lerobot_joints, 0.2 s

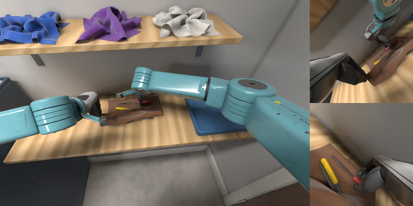R joints 83 7 -87 71 39 -69 69, 620 4 19, 0 -1 -100, 100 4 0, 25, tips 15 27 125, 21 67 125, 4 67 125. L joints 77 47 -81 128 27 -84 80, 505 160 87, 17 0 -98, -98 0 -17, 0, tips 12 -41 125, 21 -45 124, 7 -50 127. Torso joints 258. Base. Camera 167 -9 491, 67 -8 -74, -12 -99 0
{"right_j1.pos": 82.5, "right_j2.pos": 7.4, "right_j3.pos": -87.4, "right_j4.pos": 70.9, "right_j5.pos": 39.3, "right_j6.pos": -69.3, "right_j7.pos": 69.4, "right_grip.pos": 26, "right_thumb_x.pos": 15.1, "right_thumb_y.pos": 26.6, "right_thumb_z.pos": 124.6, "right_index_x.pos": 21.0, "right_index_y.pos": 66.6, "right_index_z.pos": 125.2, "right_middle_x.pos": 4.0, "right_middle_y.pos": 67.5, "right_middle_z.pos": 124.9, "left_j1.pos": 77.0, "left_j2.pos": 47.5, "left_j3.pos": -80.8, "left_j4.pos": 128.4, "left_j5.pos": 27.1, "left_j6.pos": -84.1, "left_j7.pos": 80.0, "left_grip.pos": 0, "left_thumb_x.pos": 12.3, "left_thumb_y.pos": -41.4, "left_thumb_z.pos": 124.7, "left_index_x.pos": 20.6, "left_index_y.pos": -44.6, "left_index_z.pos": 123.6, "left_middle_x.pos": 7.3, "left_middle_y.pos": -49.9, "left_middle_z.pos": 126.5, "t1.pos": 257.7, "forward.pos": 0.0, "left.pos": 0.0, "turn_left.pos": 0.0}

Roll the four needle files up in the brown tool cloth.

{"right_j1.pos": 82.8, "right_j2.pos": 7.5, "right_j3.pos": -87.2, "right_j4.pos": 71.3, "right_j5.pos": 39.5, "right_j6.pos": -69.7, "right_j7.pos": 69.3, "right_grip.pos": 26, "right_thumb_x.pos": 15.0, "right_thumb_y.pos": 26.9, "right_thumb_z.pos": 124.6, "right_index_x.pos": 21.0, "right_index_y.pos": 66.7, "right_index_z.pos": 125.2, "right_middle_x.pos": 4.0, "right_middle_y.pos": 67.6, "right_middle_z.pos": 124.9, "left_j1.pos": 77.0, "left_j2.pos": 47.5, "left_j3.pos": -80.8, "left_j4.pos": 128.4, "left_j5.pos": 27.0, "left_j6.pos": -84.2, "left_j7.pos": 80.0, "left_grip.pos": 0, "left_thumb_x.pos": 18.0, "left_thumb_y.pos": -69.9, "left_thumb_z.pos": 111.7, "left_index_x.pos": 19.0, "left_index_y.pos": -31.1, "left_index_z.pos": 117.1, "left_middle_x.pos": 4.8, "left_middle_y.pos": -39.5, "left_middle_z.pos": 120.7, "t1.pos": 257.7, "forward.pos": -0.1, "left.pos": -0.2, "turn_left.pos": 0.0}
